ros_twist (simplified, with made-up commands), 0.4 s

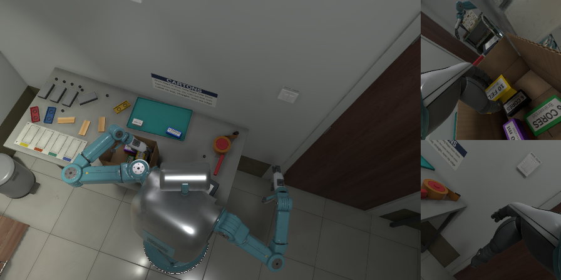R 460 -329 192, 31 14 -94, 85 39 34, 96, tips 15 -12 123, 21 106 124, 4 106 126. L 221 355 147, 6 0 -100, -29 96 -2, 39, tips 15 -19 124, 22 -73 125, 4 -74 126. Base. Camera -189 -176 1758, 38 14 -91, 51 -86 8

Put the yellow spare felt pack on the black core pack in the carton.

right_twist: {linear: {x: 0.000, y: 0.000, z: 0.000}, angular: {x: 0.00, y: 0.00, z: 0.00}}
right_gripper: {position: 0.096}
right_thumb: {thumb_x: 0.000, thumb_y: 0.000, thumb_z: 0.000}
right_index: {index_x: 0.000, index_y: 0.000, index_z: 0.000}
right_middle: {middle_x: 0.000, middle_y: 0.000, middle_z: 0.000}
left_twist: {linear: {x: 0.000, y: -0.001, z: -0.184}, angular: {x: 0.00, y: 0.00, z: 0.00}}
left_gripper: {position: 0.024}
left_thumb: {thumb_x: -0.001, thumb_y: 0.004, thumb_z: 0.001}
left_index: {index_x: 0.000, index_y: 0.000, index_z: 0.000}
left_middle: {middle_x: 0.000, middle_y: 0.000, middle_z: 0.000}
cmd_vel: {linear: {x: 0.000, y: 0.000}, angular: {z: 0.000}}
